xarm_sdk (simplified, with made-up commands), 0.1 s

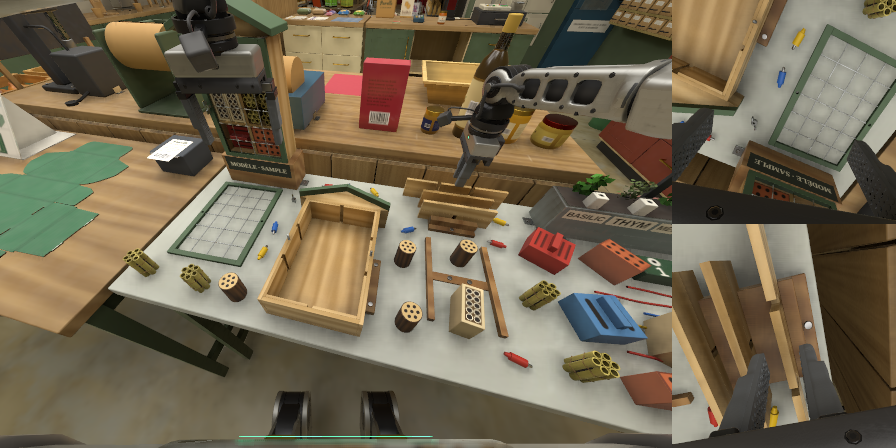R 582 -315 93, 0 0 -100, 97 -23 0, 26. L 484 159 254, 0 0 -100, 0 100 0, 110. Base. Head 0 49. Camera 118 0 442, 66 0 -75, 0 -100 0
right.set_servo_cartesian([581.9, -315.4, 92.6, -180.0, -0.2, 76.6])
right.set_gripper_position(201)
left.set_servo_cartesian([483.9, 159.2, 254.3, 180.0, 0.1, -180.0])
left.set_gripper_position(850)
base.move(0.0, 0.0, 0.0)
head.move(-0.1, 48.7)

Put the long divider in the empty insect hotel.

right.set_servo_cartesian([581.9, -315.6, 66.9, -180.0, -0.2, 76.6])
left.set_servo_cartesian([484.0, 159.2, 254.3, 180.0, 0.1, -180.0])
base.move(-0.2, 0.0, 0.0)
head.move(-0.1, 48.6)
